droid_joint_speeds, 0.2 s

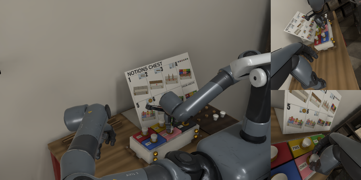R joints 96 53 -97 127 69 -97 145, 505 -95 117, 1 -1 -100, 62 -78 1, 23, tips 17 27 123, 25 66 124, 6 67 125, -14 43 57. L joints 90 116 -83 136 125 -50 -28, 438 261 209, 1 0 -100, -52 85 0, 66, tips 17 -6 124, 27 -88 125, 6 -88 125, -13 -40 67. Torso joints 591. Base. Camera -333 623 936, 73 -47 -50, -54 -84 0

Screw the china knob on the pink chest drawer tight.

[-0.09, 0.69, -0.27, 0.58, -1.15, 1.00, -1.58, 0.72, -0.002, -0.009, 0.001, 0.000, 0.007, -0.001, 0.000, 0.006, 0.001, 0.000, 0.000, 0.000, 0.00, 0.00, 0.00, 0.00, 0.00, 0.00, 0.00, 0.31, 0.000, 0.000, 0.000, 0.000, 0.000, 0.000, 0.000, 0.000, 0.000, 0.000, 0.000, 0.000, 0.002, 0.000, 0.000, 0.00]
